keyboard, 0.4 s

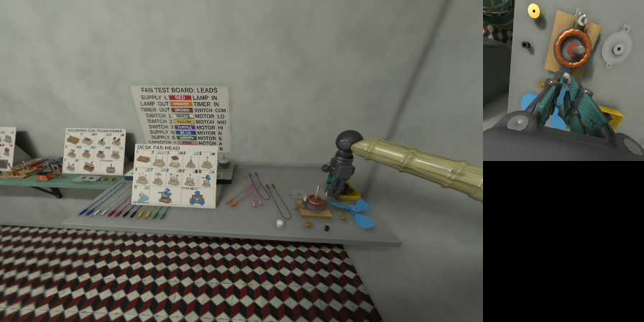R 401 441 571, -1 100 0, 7 0 100, 13. Base. Camera 558, 0 46 89, 100 0 0

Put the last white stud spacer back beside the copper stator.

> f11 x5
